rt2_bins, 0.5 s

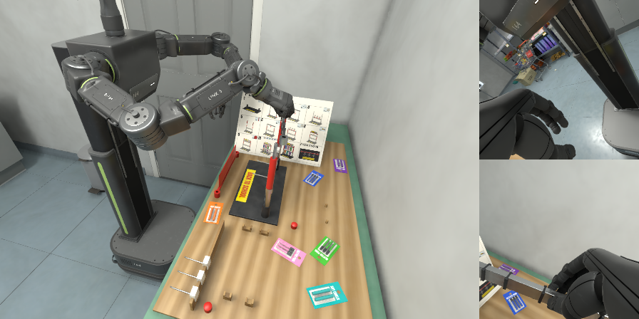R 670 -79 358, 14 41 -90, 99 -3 14, 2, tips 11 32 104, 19 47 105, 5 48 106, -9 36 47, -18 35 43. L 382 113 212, -6 -6 -100, 73 68 -9, 21, tips 12 -23 105, 20 -57 106, 5 -57 105, -8 -34 55, -18 -33 50. Base. Camera 688 -805 706, -16 78 -60, 97 24 4

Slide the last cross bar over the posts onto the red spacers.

0 127 128 127 123 130 109 255 129 128 128 128 128 128 128 128 128 128 128 128 128 128 128 128 128 128 128 128 128 188 128 128 128 128 128 128 128 128 128 128 128 128 128 128 128 128 128 128
